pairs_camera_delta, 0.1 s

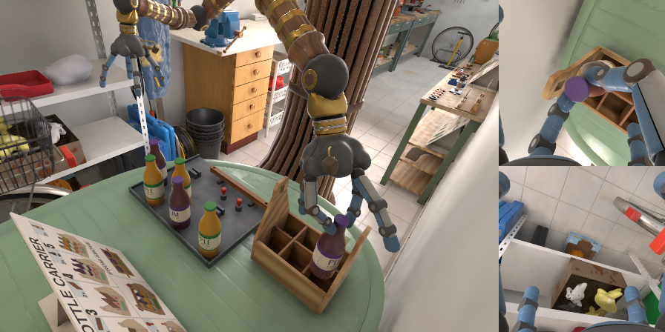R -458 -329 1090, -12 84 53, -88 15 -44, 195, tips 0 -110 179, 109 0 179, 0 109 179, -109 0 179. L 180 114 551, 15 97 19, -88 22 -42, 22, tips 0 21 178, 115 0 177, 0 -20 177, -116 0 177. Base. Camera 1384, 10 -79 -60

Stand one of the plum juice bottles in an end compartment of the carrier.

R: position x=+0 y=+0 z=+0 rotation rx=+0.0 ry=+0.0 rz=+0.1 | L: position x=+2 y=+9 z=+3 rotation rx=-0.3 ry=-0.1 rz=+0.1 grip=-15 thumb thumb_x=+0 thumb_y=-20 thumb_z=-12 index index_x=+0 index_y=+0 index_z=+0 middle middle_x=+2 middle_y=+27 middle_z=-18 ring ring_x=+0 ring_y=+0 ring_z=+0 | base forward=+0 left=+0 turn_left=+0.0
